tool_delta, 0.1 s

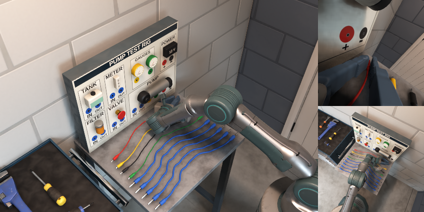R 83 1159 1189, 37 29 88, 93 -11 -36, 7. Base. Camera 2057, 0 71 70, 100 0 0

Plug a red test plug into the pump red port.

R500500500500500500515 B500500500
